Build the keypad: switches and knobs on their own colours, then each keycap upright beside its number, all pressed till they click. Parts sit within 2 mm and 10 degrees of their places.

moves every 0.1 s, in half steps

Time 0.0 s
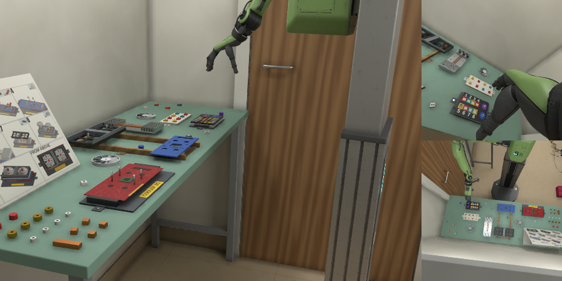C515 R514548693500600500410500543096t515488623i521606624m504606625r487607622e573436687

hold
Rm500498500
Ri498500500m500481499r500489501
Ri496500500m500456485r500458494
Ri495500500m502446462r502437467
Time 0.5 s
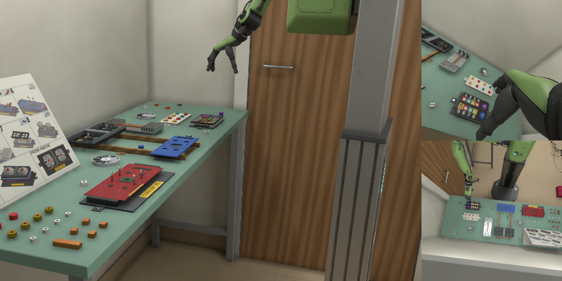C515 R514548693500600500410500543090t515488623i519605624m504582622r487588622e573436687

Rm502461457r503451448
Ri498500500m502484471r502480459
Rr501497481
Rm500499494r500499493
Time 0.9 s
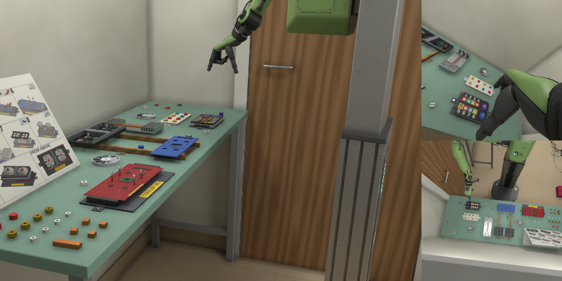C515 R514548693500600500410500543071t515488623i515605624m506544579r490540571e573436687

Rt500501500i500499500m500500495r500500495
R506506491500496498500t500509501i500491501
R520518478499492494500t500514501i500488501r500501498
R542532460492486491500t500514499i500485495
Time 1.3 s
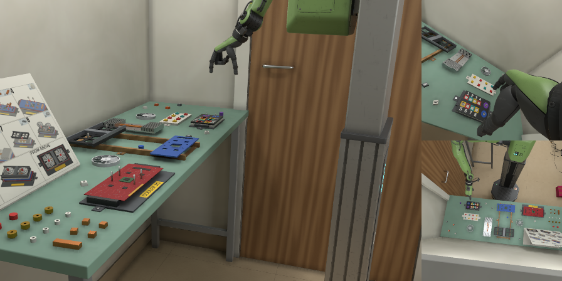C515 R516550691502600500408502540058t515497624i515596625m506544574r490540566e574437687

R560540440486482490500t500512493i500486489
R569542433474488492500t500513485i500487484
R570542435461498497500t501510485i501489488
R556532451458516502500t501511489i501490494
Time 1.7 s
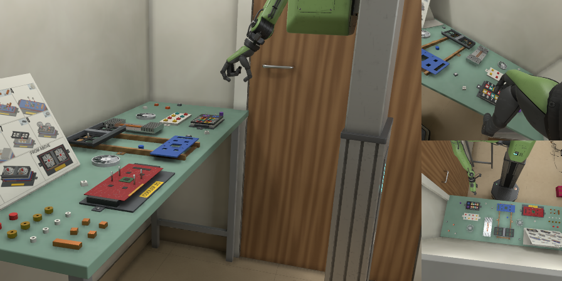C515 R530558677507598481406513531031t516514611i516577609m506544574r490540566e587446691

R535520471462536505500t501511496i501491499
R522510488472542513500t501510499i502488500
R518504497482536524500t501509500i501495500
R518504497491522528500i501495500
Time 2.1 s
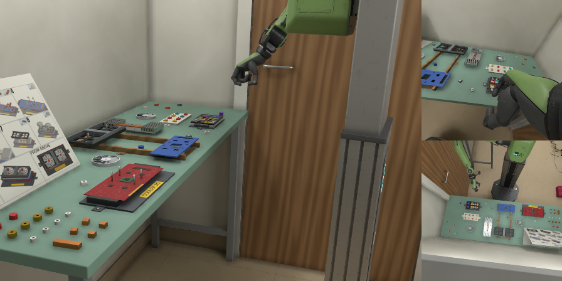C515 R535561672489591460416513552012t517526607i518565608m506544574r490540566e608459691

R514506489497510527500t500505500i500497500
R517514472511494514500t499497498i500495498
R529520456526480497500t501508495i503486493m500500497r500500498
R546530441528482489500t501502500i500500501m500500501r500500501
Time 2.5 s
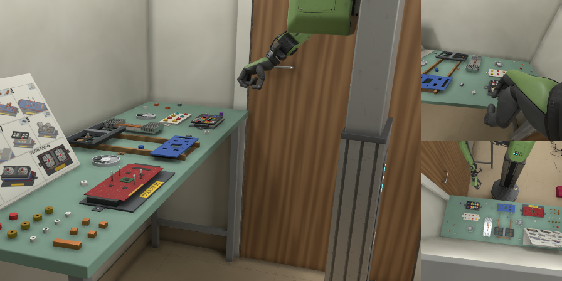C515 R540564667480592466413500550005t517530605i519558605m506544573r490540565e625473685

R568540427519494491500i498504502m500500501r500500501
R581546418507504493500t500498502i498507503
R583548418501510494500
R578554423497514494500
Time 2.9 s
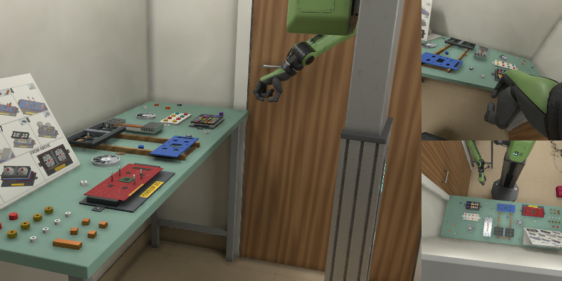C515 R556574650486596474414501551005t518532606i518562608m506543574r490540566e646490667

R572558426495518495500
R558556439496516499500
R538550461496514503500
R521536482496510503500
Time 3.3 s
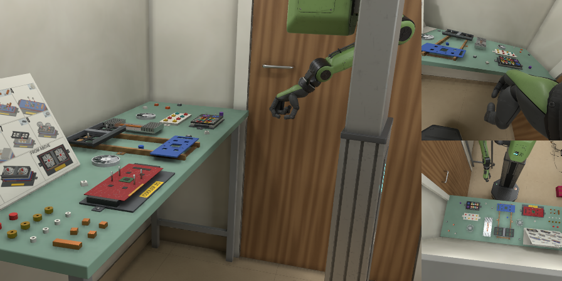C515 R568586637483595474421503561005t518532606i518562608m506543574r490540566e660503636

R509516494
R502502502
hold
hold
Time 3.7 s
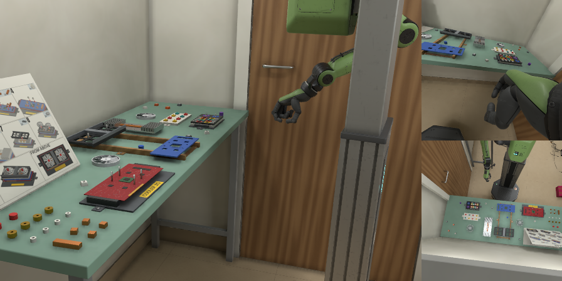C515 R569588637482595473422503562005t518532606i518562608m506543574r490540566e661504633

hold
hold
B500500496
B500500489
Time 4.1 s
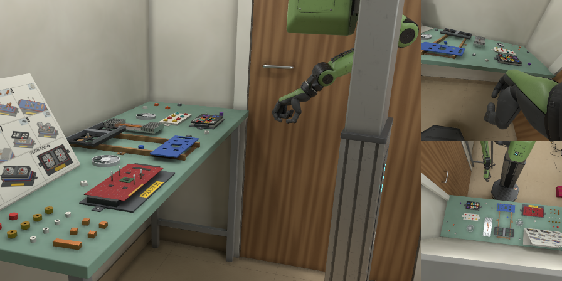C515 R570588637482595473422503562005t518532606i518562608m506543574r490540566e661504633

B500500481
B500500473
B500500467
B500500460
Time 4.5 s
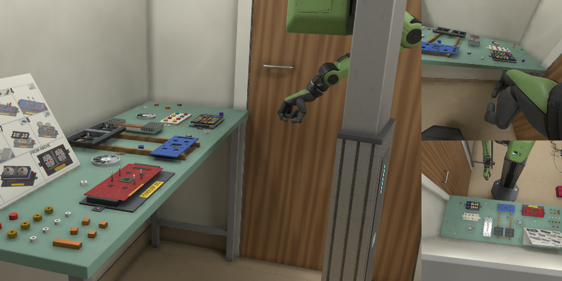C515 R575588638480595474427503568005t518532606i518562608m506543574r490540566e666504628

B500500454
B500500448
B500500443
B500500438
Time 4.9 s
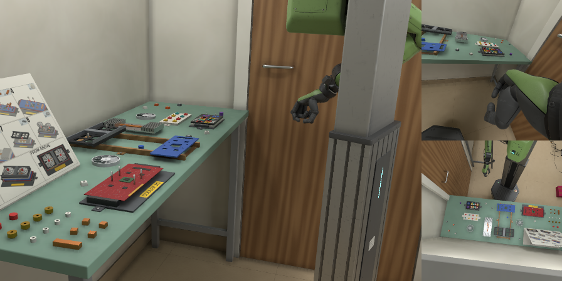C515 R586588639477595477436503577005t518532606i518562608m506543574r490540566e675504615

B500500433
B500500428
B500500425
B500500423
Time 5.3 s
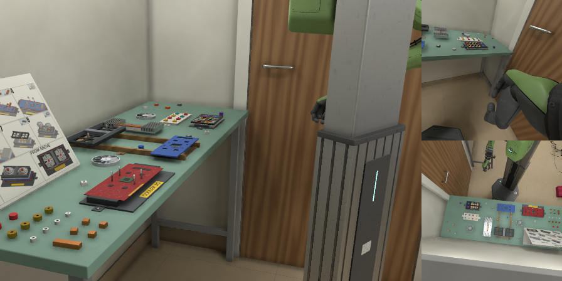C515 R604588637472595483456503590005t518532606i518562608m506543574r490540566e685504595

R500502498 B500500420
B500500418
R500500500 B500500417
B500500416
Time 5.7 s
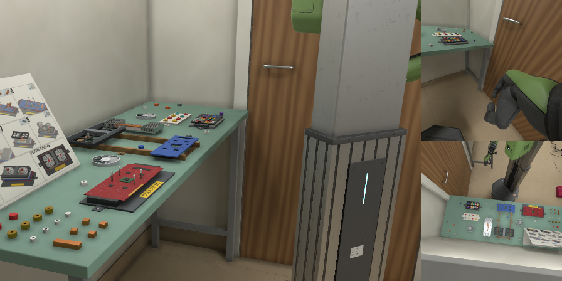C515 R622588631469595491480503598005t518532606i518562608m506543574r490540566e690504570

B500500416
B500500417
B500500420
B500500421
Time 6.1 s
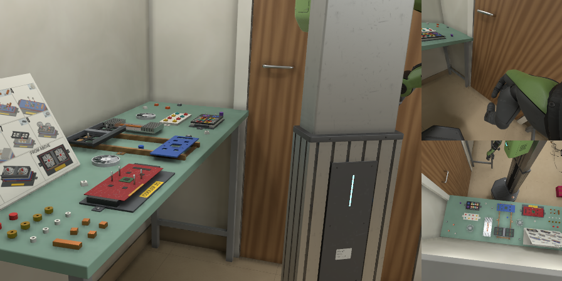C515 R638588620468595499505503600005t518532606i518562608m506543574r490540566e688504544

B500500425
B500500427
B500500432
B500500436
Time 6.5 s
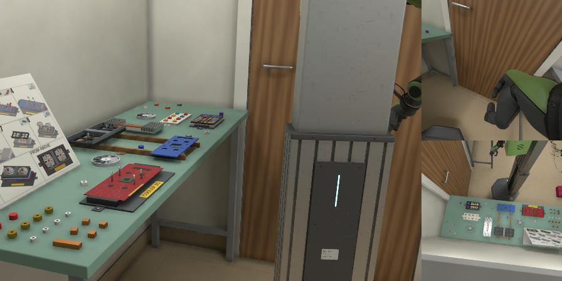C515 R650588607468595506527503596005t518532606i518562608m506543574r490540566e682504522

B500500442
B500500447
B500500453
B500500459
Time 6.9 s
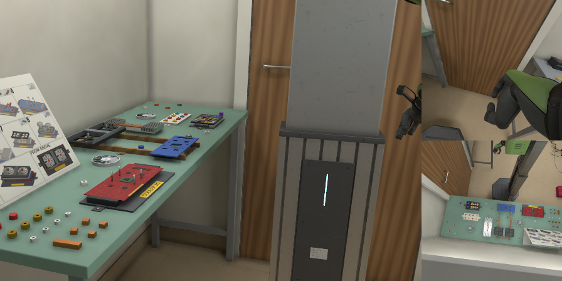C515 R656588597470595511543503590005t518532606i518562608m506543574r490540566e674504507

B500500466
B500500473
B500500480
B500500487
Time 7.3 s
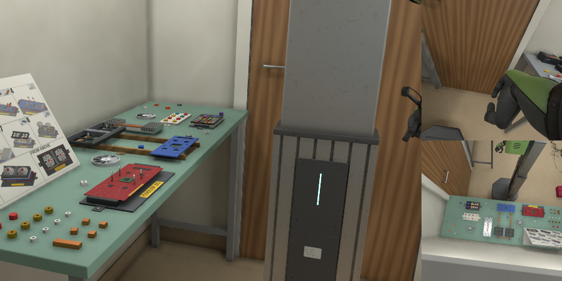C515 R659588590471595514550503586005t518532606i518562608m506543574r490540566e669504500

R498498502 B500500494
B505500499
B515500500
B528500500
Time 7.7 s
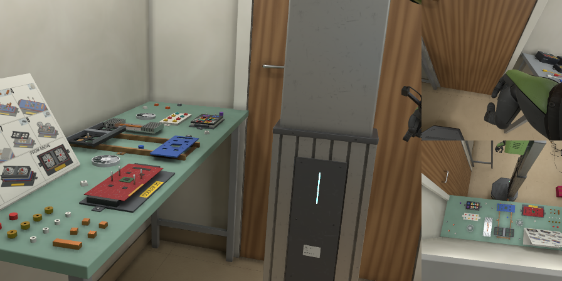C515 R660588592471595515551502586005t518532606i518562608m506543574r490540566e669504501

R503502506 B540500500
B549500500
B556500499
B561500499
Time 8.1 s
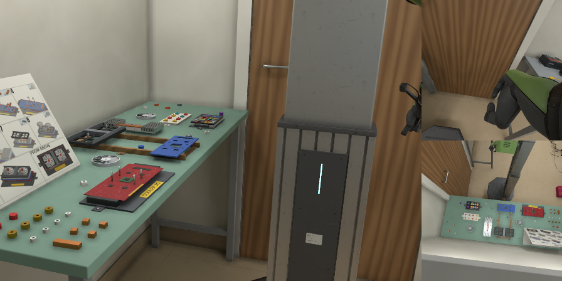C515 R666588609471595514551503586005t518532606i518562608m506543574r490540566e675504521

B564500499
B563500499
B559500499
B554500499
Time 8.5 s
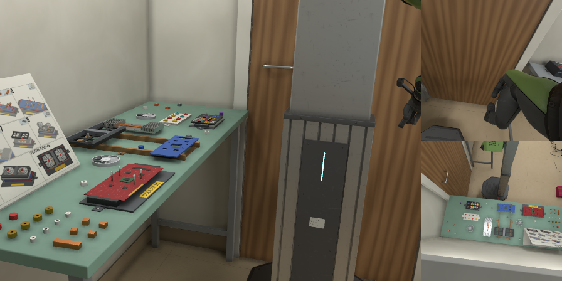C515 R675588638471595514552503586005t518532606i518562608m506543574r490540566e683504547

B546500500
B535500500
B524500500
B512500500
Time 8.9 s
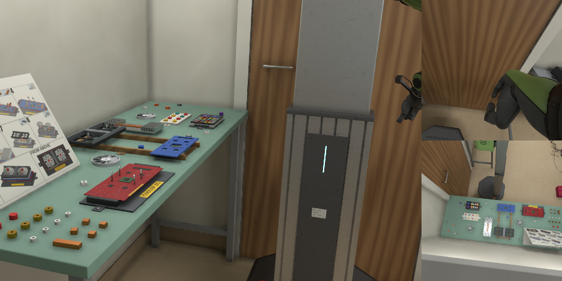C515 R680588654471595514552503586005t518532606i518562608m506543574r490540566e689504562

B503500502
B499500507
B499500514
B500500522
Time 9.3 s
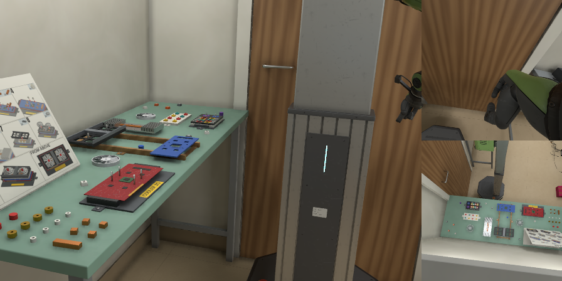C515 R680588655471595514550503587005t518532606i518562608m506543574r490540566e690504564

B500500529
B500500535
B500500540
B500500545
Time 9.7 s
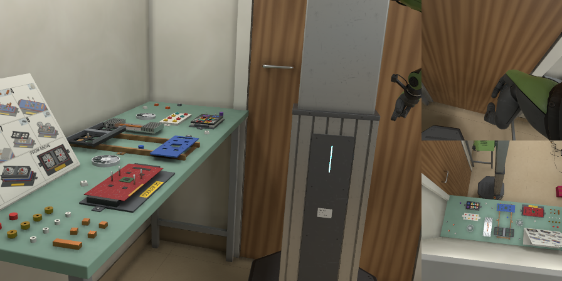C515 R676588662469595511541503591005t518532606i518562608m506543574r490540566e696504573

B500500551
R498500502 B500500557
B500500562
B500500565
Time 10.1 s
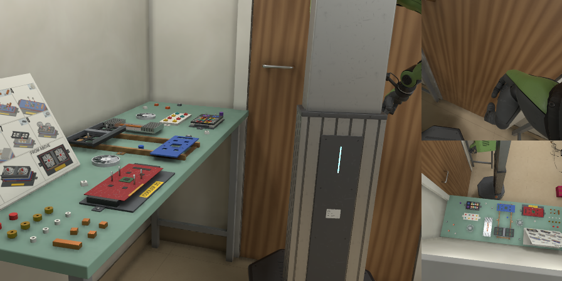C515 R670588672468595506527503596005t518532606i518562608m506543574r490540566e703504588

B500500570
B500500573
B500500576
B500500579
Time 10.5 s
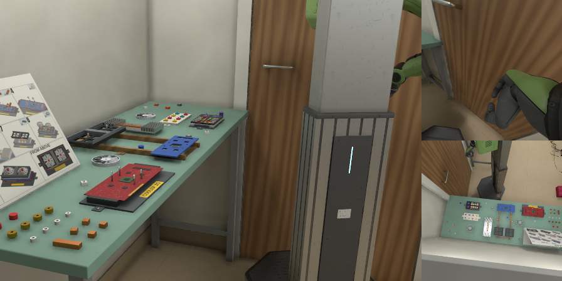C515 R657588686468595498503503600005t518532606i518562608m506543574r490540566e709504610

B500500581
B500500583
B500500583
B500500584
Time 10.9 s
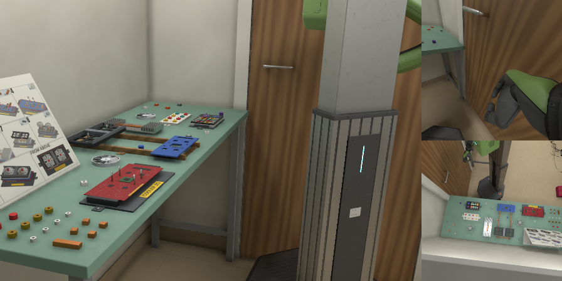C515 R641588696469595490478503597005t518532606i518562608m506543574r490540566e710504636

B500500584
B500500584
B500500582
B500500580
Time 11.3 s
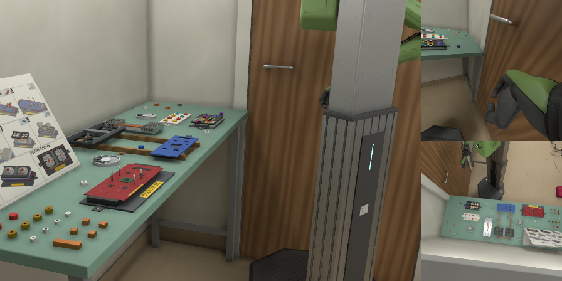C515 R622588702473595483454503589005t518532606i518562608m506543574r490540566e704504661

B500500579
B500500577
B500500572
B500500568
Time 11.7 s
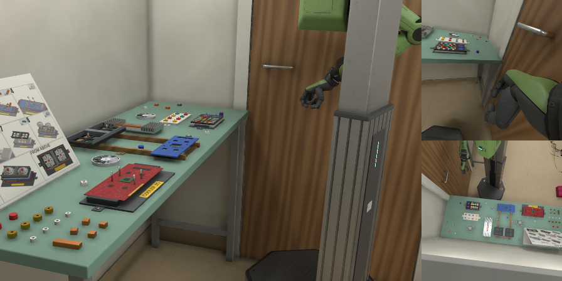C515 R604588703477595477435503576005t518532606i518562608m506543574r490540566e693504683

B500500564
B500500559
B500500555
B500500549
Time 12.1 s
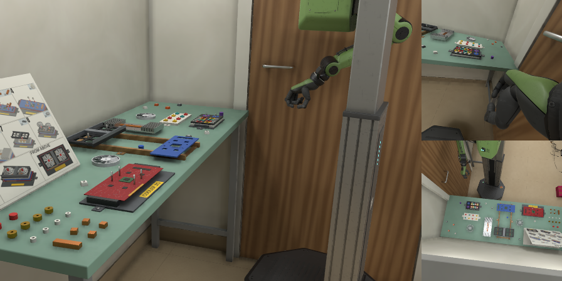C515 R590588701482595473422503562005t518532606i518562608m506543574r490540566e682504697

R500500500 B500500544
B500500538
B500500532
B500500525
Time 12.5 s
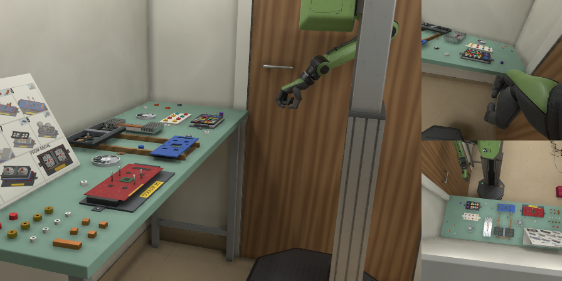C515 R582588699485595471416503553005t518532606i518562608m506543574r490540566e672504706

B500500519
B500500512
B500500505
hold
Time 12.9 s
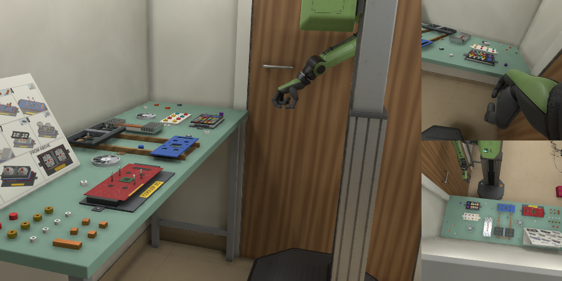C515 R578588697487595471413503549005t518532606i518562608m506543574r490540566e669504708

hold
R478496500503502506500 B500500500
R451492501504504511500
R421492502507510517500
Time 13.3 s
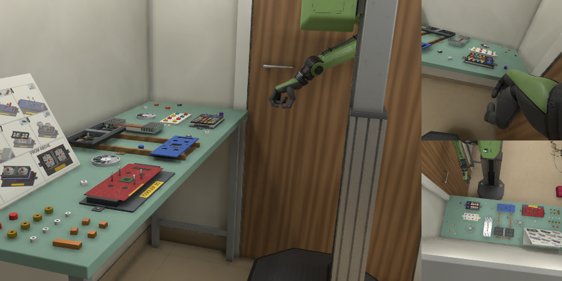C515 R573587697482594472414498550005t518532606i518562608m506543574r490540566e668508705

R395494503510514521500
R381496503512514520500
R374498502511512516500
R372500503512508510500
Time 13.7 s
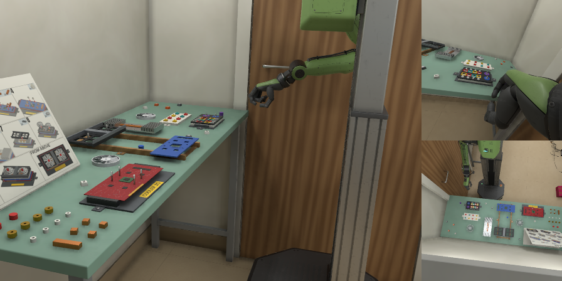C515 R548586699467593482420482558005t518532606i518562608m506543574r490540566e656529687

R371500505511504506500
R371500505511498502500
R373500505512494498500
R373500505513490492500
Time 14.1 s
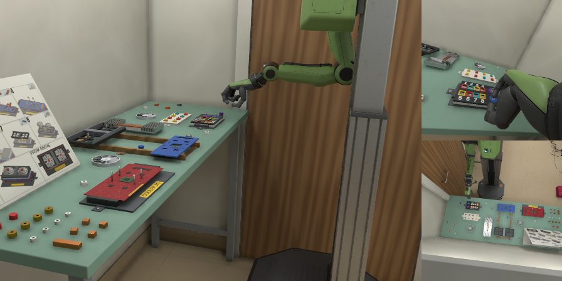C515 R520586700465593490420476556005t518532606i518562608m506543574r490540566e629545676

R373502507512486488500
R371504507511482484500
R371504505513480481500
R375504504513476481500
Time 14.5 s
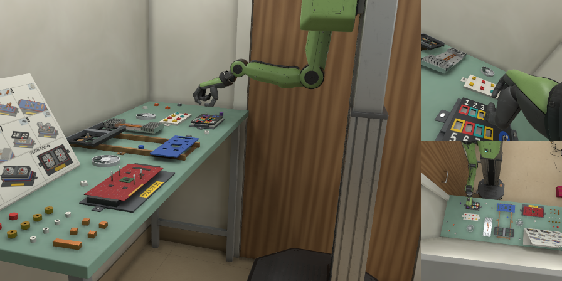C515 R492588701478597496411482543005t518532606i518562608m506543574r490540566e596549676

R383508505513476481500
R414510505510482486500
R447512501504488491500
R478508500
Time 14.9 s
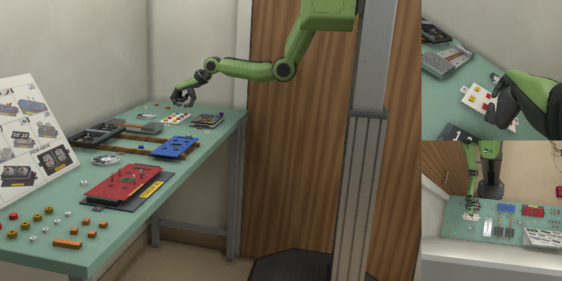C515 R474590702489599500405489529005t518532606i518562608m506543574r490540566e573543679

hold
hold
R497518507502500500500
R490536512
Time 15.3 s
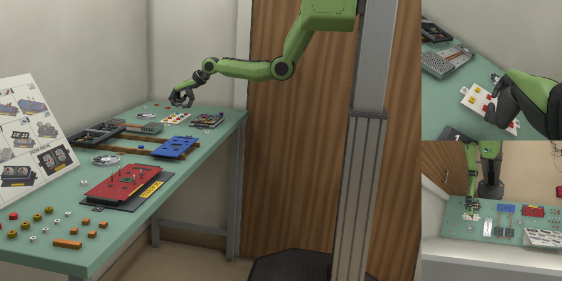C515 R472591702489599500405490528005t518532606i518562608m506543574r490540566e571543679

R490542514
R494538513
R497522509
R498506502500500502500
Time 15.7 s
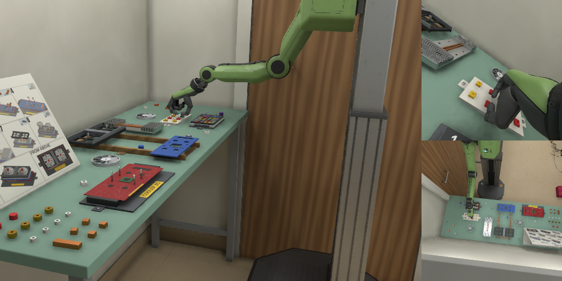C515 R470599705490600502405490528005t518532606i518562608m506543574r490540566e569541681

hold
hold
R500510500
R502518500
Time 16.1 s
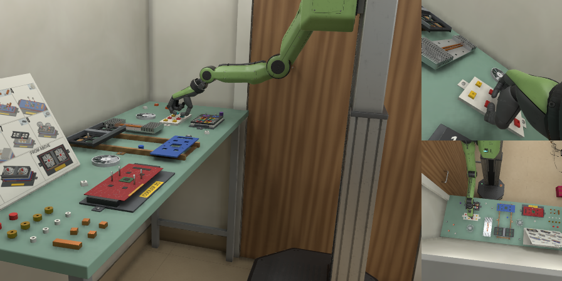C515 R470600705489599502405489528005t518532606i518562608m506543574r490540566e569541681

R500518500
R500514500
R500510500
R500508500
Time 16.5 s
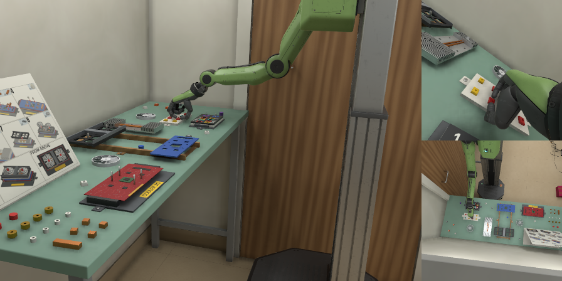C515 R470604705489599502405489528005t518532606i518562608m506543574r490540566e568541681

R500506500
R502506500
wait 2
R500504502
R500502502t500499502
Rt499499502
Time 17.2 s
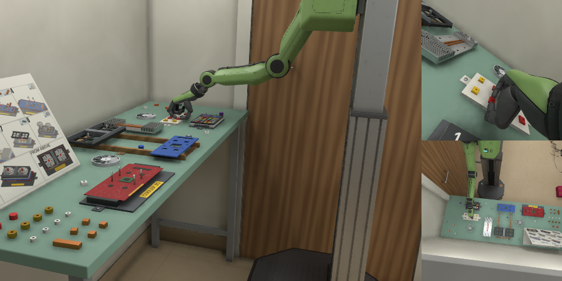C515 R470604705489599502405489529005t518532606i518562608m506543574r490540566e568541682

R500502500
Rt499503501i500496500
Rt499504500i500495500
Rt500504500i500495500
Rt500500499i500498499
Rt501503498i501496497m500500498r500500498
Rt501504497i501495496m500500497r500500497
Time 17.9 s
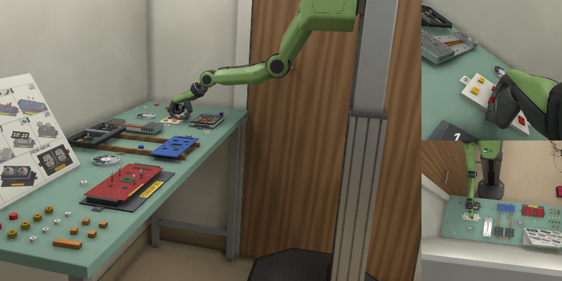C515 R470604705489599502405489529003t517534606i518560608m506543574r490540566e568541682

Rm500500497r500500497
Rm500500497r500500497
Rm500500497r500500497
hold
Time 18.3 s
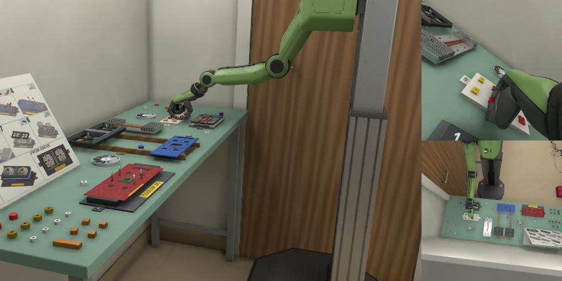C515 R470604705489599502405489528003t517534606i518560608m506544570r490540562e568541682

Rm500500497r500500497
hold
R500498500m500500497r500501497
R500492500
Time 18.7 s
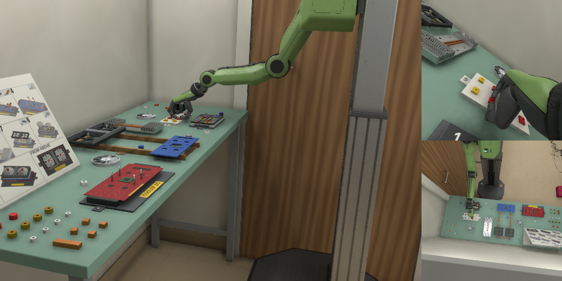C515 R470604705489599502405489528003t518533606i518560608m506544566r490541558e568541682

R500484500m500500497r500501498
R504478497
R514474487
R530472474498498500500m500502499r500502499
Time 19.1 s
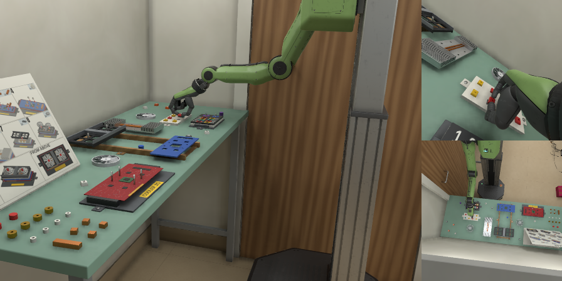C515 R473599703489599501405489528003t518533606i518560608m506544563r490542556e571542680

R548476461496500501500
R565484452494500501500
R570492451494500501500
R569498455494500501500
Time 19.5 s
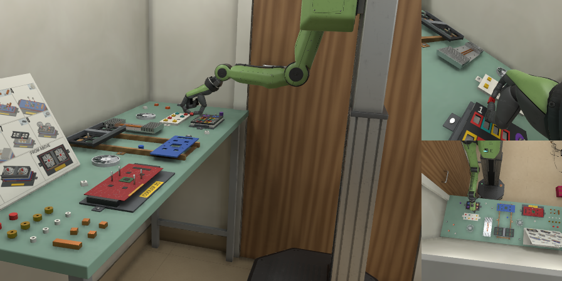C515 R485596695488599498405489528004t518533606i518560608m506545563r490543556e585547673

R551510466
R531520480498500500500
R513516492498502500500
hold
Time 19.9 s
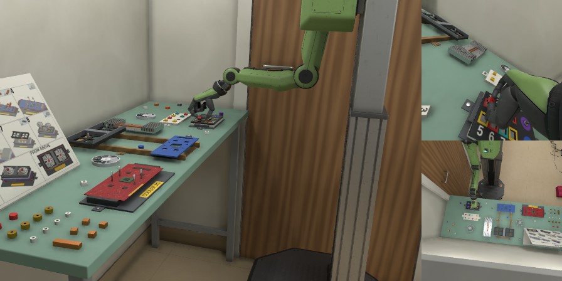C515 R493598690488599496405489529004t518533606i518560608m506545563r490543556e593548668

R500500498
hold
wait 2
R498506500499498492500
R496510501499496486500
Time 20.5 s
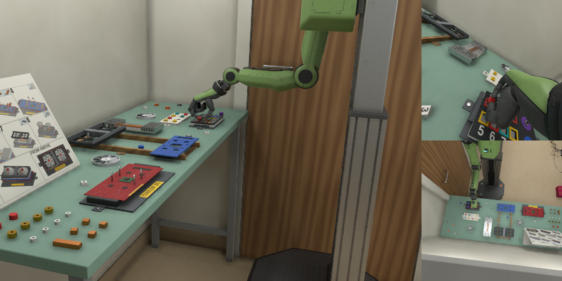C515 R493599689490599495405492529004t518533606i518560608m506545563r490543555e592548669

R498510502500496488500
R500508500
R500506500
hold
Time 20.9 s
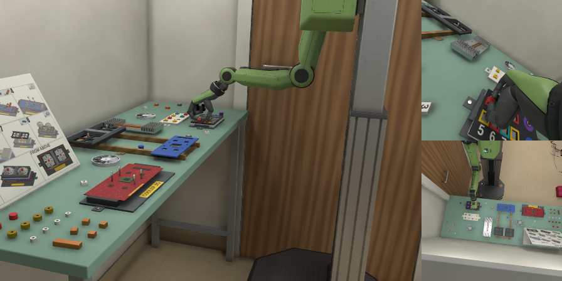C515 R493601690495600495404497527004t518533606i518560608m506545563r490543555e589548670

R500502500
hold
hold
hold
Rt500502499i501497499
